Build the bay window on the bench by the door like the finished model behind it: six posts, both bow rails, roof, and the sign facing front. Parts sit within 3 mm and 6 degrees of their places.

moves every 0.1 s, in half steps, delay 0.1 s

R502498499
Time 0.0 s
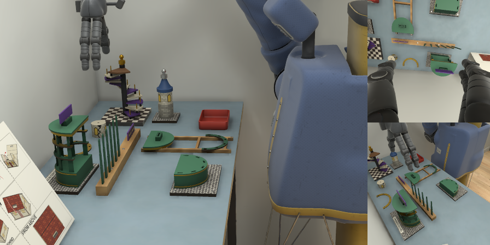C520 R432603670500600500490500401152t500408677i515590678m485590678e526534739

B499502499
B497508495
B494517490
B491525484
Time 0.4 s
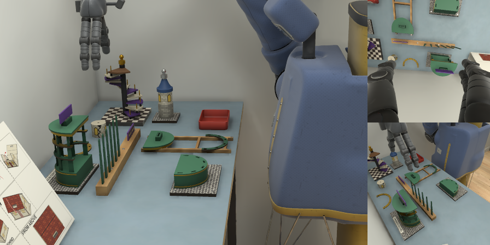C520 R432603670500600500489500401152t500408677i515590678m485590678e526534738

B488533480
B485540476
B483547471
B481552468
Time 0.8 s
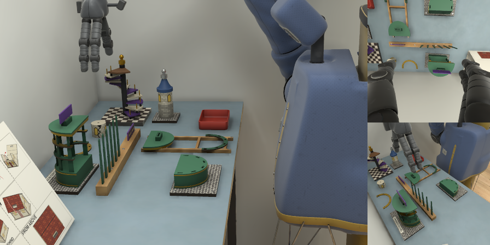C520 R433603664500600500482500402152t500408677i515590678m485590678e531534728

B480557465
B479561463
B478564461
B477564461
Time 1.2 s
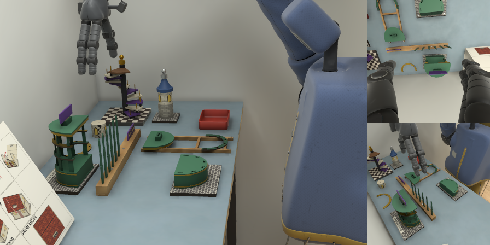C520 R435603656500600500472500404152t500408677i515590678m485590678e539534710

B477566461
B478564461
B478563462
B478561463
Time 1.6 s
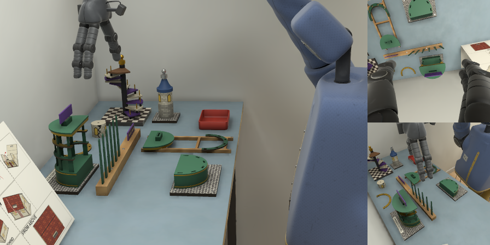C520 R435603647500600500460500408152t500408677i515590678m485590678e545534688

B480555466
B483550470
B484545473
B486538477
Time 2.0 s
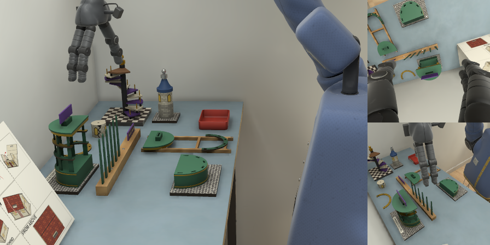C520 R435603639500600500451500413152t500408677i515590678m485590678e548534668

B489530482
B492523486
B495514491
B497506496
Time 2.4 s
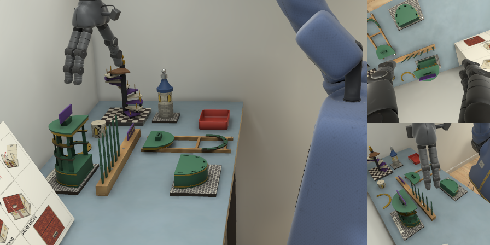C520 R434603635500600500447500415152t500408677i515590678m485590678e549534656

hold
hold
hold
hold
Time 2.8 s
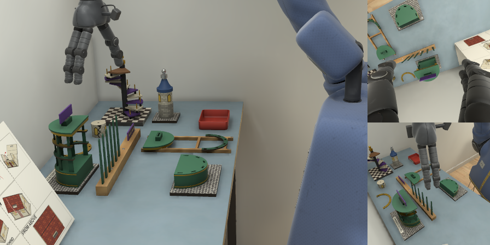C520 R435603635500600500447500415152t500408677i515590678m485590678e550534655

R502518492499506503500t500507500i500493500m500493500e496502535
R503542486500514507500t500512500i500488500m500488500e494506573
R504566481499520510500t500511500i500489500m500489500e485518604
R505580473500524512500t500509499i500490499m500490499e474528613
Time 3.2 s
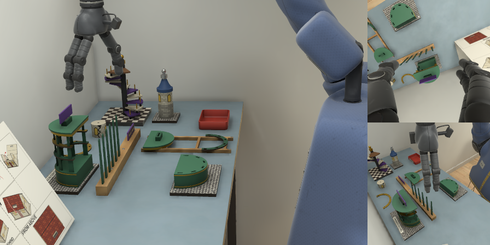C520 R435610633497600500441499420141t500418677i515581679m485581679e550534662

R503582472500524514500t500507499i500489499m500489499e470534602
R503574472500522514500t500506500i500489500m500489500e473534581
R505556478499518510500t500506500i500488500m500488500e478528554
R502536485499512506500t500507500i500488500m500488500e483520532
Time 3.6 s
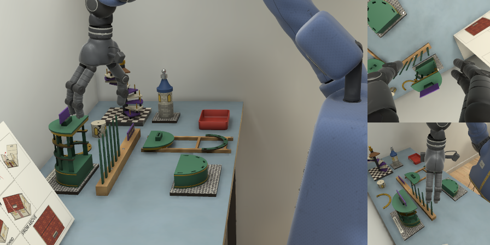C520 R435627628488599502428493431119t500426677i515568678m485568678e544540683

R501518490499506503500t500508500i500488500m500488500
Rt500508500i500488500m500488500
Rt500509500i500488500m500488500
Rt500509500i500488500m500488500
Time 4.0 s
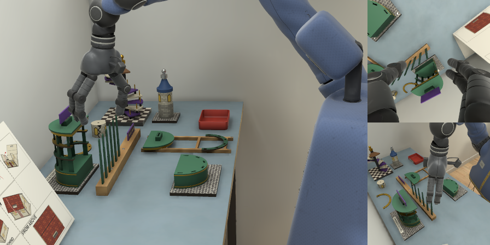C520 R435631627486599502425491434095t500436677i515553678m485553678e542543686

R502498499t500509500i500489500m500489500
Rt500510500i500495500m500495500
Rt500510500i500495500m500495500
Rt500511500
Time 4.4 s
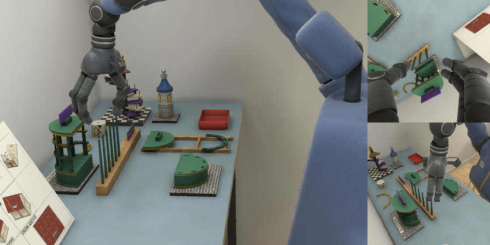C520 R435631627486599502425491434072t500447677i515542678m485542678e542543687

Rt500502500
Rt500512498i500489498m500489498
Rt500505500i500499500m500499500
R501496494t500511498i500494499m500494499
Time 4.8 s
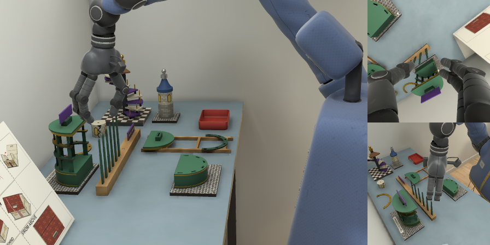C520 R435631627486599502425491434055t500458676i515535677m485535677e542543687

Rt500499501i500505501m500505501
hold
hold
R501518497t500509500i500490500m500490500
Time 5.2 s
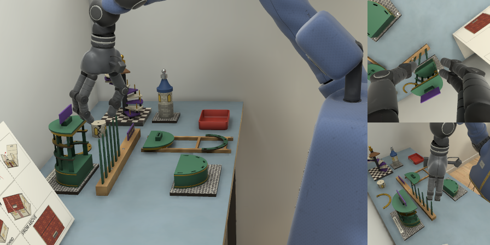C520 R435631626486599502425491434056t500460677i515538678m485538678e542542686

R501540497t500512500i500488500m500488500
R499556498t500512500i500488500m500488500
R499564498t500512500i500489500m500489500e475528528
R500568496498500501500t500508498i500494499m500494499e474528526
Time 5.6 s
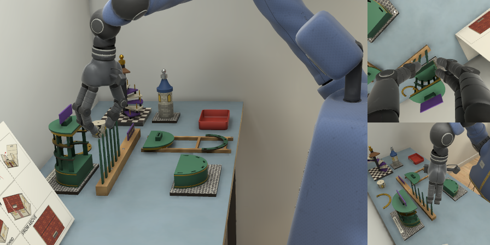C520 R435640626486599502425491434033t500471677i515527678m485527678e539546690

R501568497t500503500i500497500m500497500
R501566497t500505499i500496499m500496499
R499564498t500515495i500488496m500488496
R500550496t500503499i500497499m500497499
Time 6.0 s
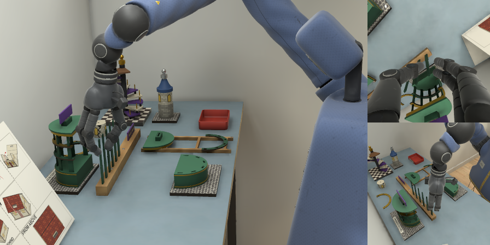C520 R435656626486599502425491434019t500479676i515520677m485520677e533552695

R500532496t500509497i500492498m500492498e486516504
R501516497t500492504i500505503m500505503
Rt500494503
hold
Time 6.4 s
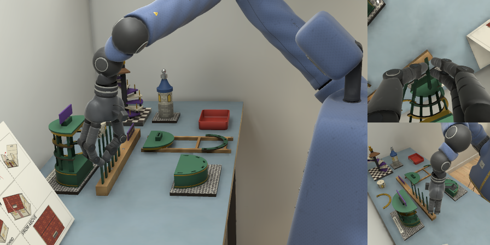C520 R435662626486599502425490434010t500484675i515516677m485516677e530556697

hold
Rt500499500i500501500m500501500
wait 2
Rt500505500i500494500m500494500
Ri500495500m500495500
R502498499t500505500i500494500m500494500
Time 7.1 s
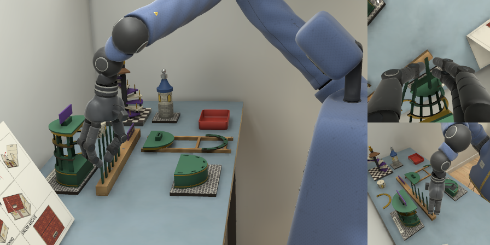C520 R435662626486599502425490434013t500482677i515517678m485517678e530556697

Rt500505500i500494500m500494500
Rt500505500i500494500m500494500
Rt500505500i500494500m500494500
Rt500505500i500495500m500495500
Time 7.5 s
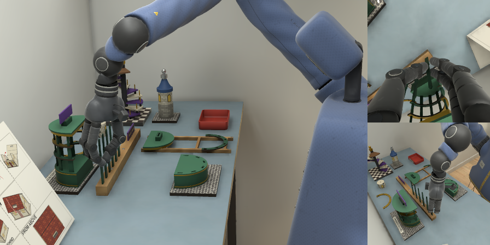C520 R435662626486599502425490434000t500488677i515510678m485510678e530556697

Rt500505498i500495498m500495498
Rt500511494i500492495m500491495
Rt500516491i500488493m500485492
R501486497t500515492
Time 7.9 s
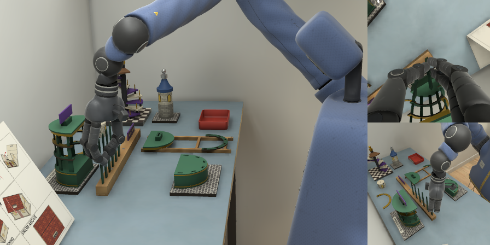C520 R435662626486599502425490434000t500492675i515504676m485508678e530556697

R501464497i500490495
R501438497i500490496
R502416499e528466477
R512416504500490500500e538462485
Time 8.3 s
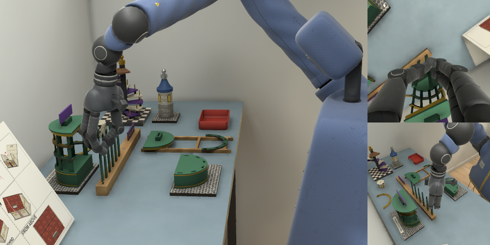C520 R435655626486599501425490434000t500493674i515503675m485507677e533553696

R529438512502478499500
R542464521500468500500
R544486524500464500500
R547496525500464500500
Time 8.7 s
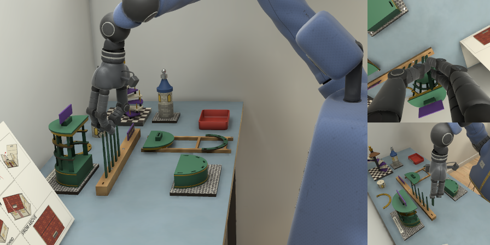C520 R441641630485599499439490422000t500493675i515503676m485507677e543546697

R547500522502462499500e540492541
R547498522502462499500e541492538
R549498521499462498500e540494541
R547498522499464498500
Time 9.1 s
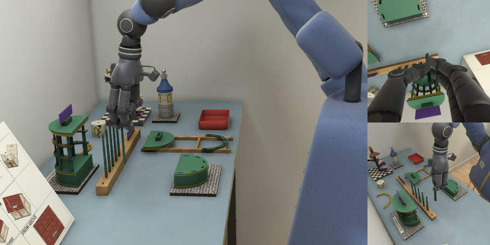C520 R451641635486599495464491407000t500493674i515503676m485507677e552544707

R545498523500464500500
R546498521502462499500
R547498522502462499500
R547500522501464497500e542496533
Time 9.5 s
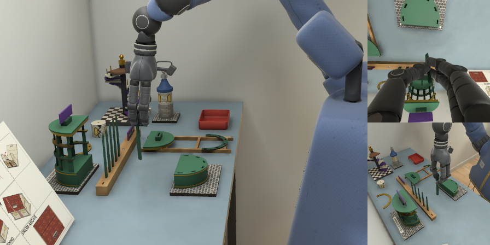C520 R462641641488599492491491401000t500493674i515503676m485507677e561542715

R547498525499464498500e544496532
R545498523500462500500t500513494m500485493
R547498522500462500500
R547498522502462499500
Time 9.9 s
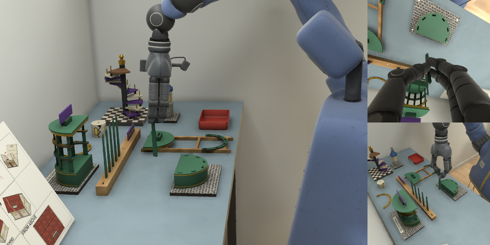C520 R471641646490599489516491402000t500493675i515503676m485507677e571542722

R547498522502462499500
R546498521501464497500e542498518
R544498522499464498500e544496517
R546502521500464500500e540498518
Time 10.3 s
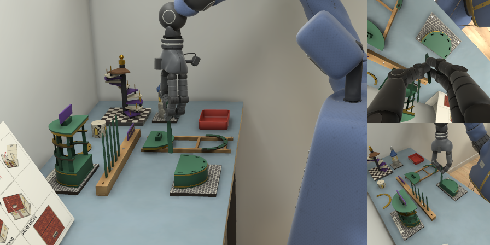C520 R482641652495599487546491412000t500493675i515503676m485507677e581541727

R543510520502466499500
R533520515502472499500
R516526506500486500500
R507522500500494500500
